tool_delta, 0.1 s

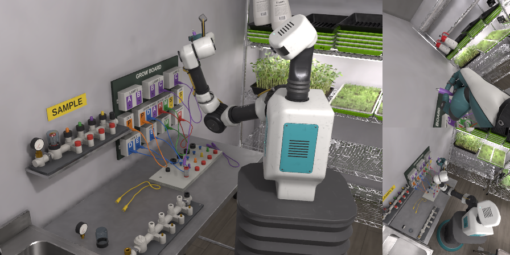R 13 336 1692, -61 10 79, 79 0 61, 1, tips 17 34 106, 19 56 108, 6 45 62, -10 44 56, -22 42 51. Base. Camera 975, 0 40 92, 100 0 0

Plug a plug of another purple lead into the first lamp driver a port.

R499499496499500500499t501511495i503488493m500500499r500500500l500499500 B500500500
